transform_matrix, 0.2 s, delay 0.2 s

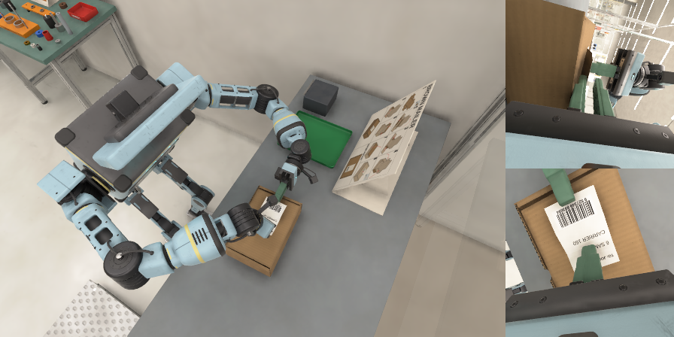R 585 31 911, 3 40 -92, 100 -7 0, 0. L 577 115 917, 11 -99 -8, 1 -8 100, 12. Base. Camera 814 -254 1864, -34 39 -86, 82 56 -7
right matrix: 0.064 0.997 0.031 0.585 0.914 -0.071 0.399 0.031 0.400 0.003 -0.916 0.911; gripper: 0.000
left matrix: 0.994 0.009 0.108 0.577 0.108 -0.083 -0.991 0.115 0.000 0.997 -0.084 0.917; gripper: 0.012
base: 0.000 0.000 0.000

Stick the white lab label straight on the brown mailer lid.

right matrix: 0.065 0.998 0.025 0.585 0.916 -0.069 0.394 0.031 0.395 -0.002 -0.919 0.903
left matrix: 0.994 0.012 0.106 0.575 0.106 -0.084 -0.991 0.136 -0.003 0.996 -0.085 0.919; gripper: 0.013
